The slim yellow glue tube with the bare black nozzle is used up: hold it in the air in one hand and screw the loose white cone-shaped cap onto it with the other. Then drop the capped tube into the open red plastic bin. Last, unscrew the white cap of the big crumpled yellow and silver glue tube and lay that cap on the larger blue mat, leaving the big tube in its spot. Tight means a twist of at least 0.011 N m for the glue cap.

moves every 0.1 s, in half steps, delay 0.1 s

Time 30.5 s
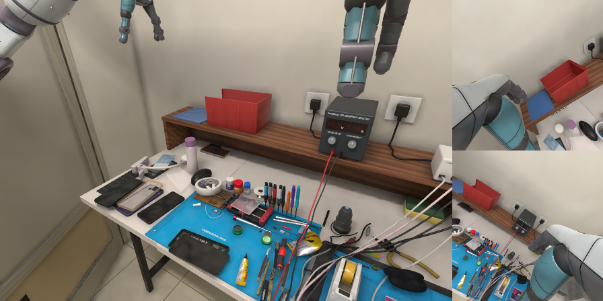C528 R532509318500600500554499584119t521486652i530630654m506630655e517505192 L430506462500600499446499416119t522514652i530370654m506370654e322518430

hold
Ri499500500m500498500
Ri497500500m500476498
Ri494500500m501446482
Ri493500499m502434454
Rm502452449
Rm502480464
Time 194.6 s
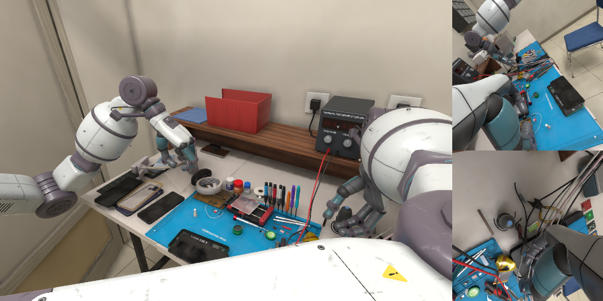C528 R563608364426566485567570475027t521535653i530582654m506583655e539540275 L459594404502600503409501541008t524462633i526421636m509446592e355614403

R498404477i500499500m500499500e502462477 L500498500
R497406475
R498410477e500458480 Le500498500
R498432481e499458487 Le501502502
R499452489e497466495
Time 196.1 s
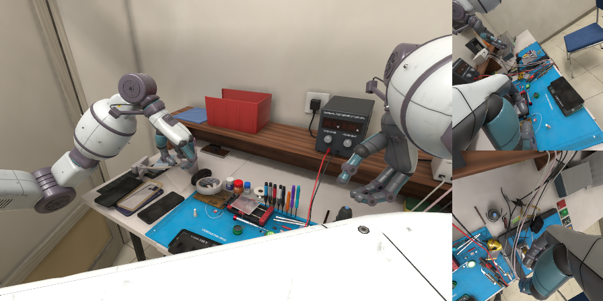C528 R563577357426566484567570475026t521535653i530581654m506581654e539526266 L459593404502600502409501541008t524462633i526421636m509446592e354612405

hold
hold
hold
hold
hold
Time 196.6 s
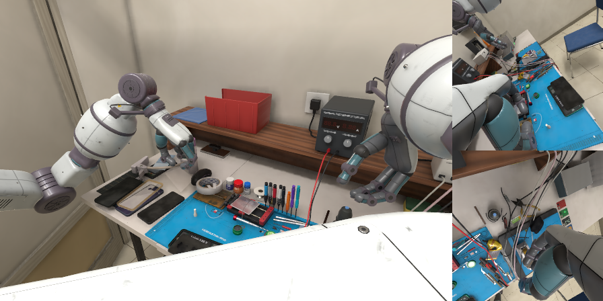C528 R563577357426566484567570475026t521535653i530581654m506581654e539526266 L459593404502600502409501541008t524462633i526421636m509446592e354612405

done
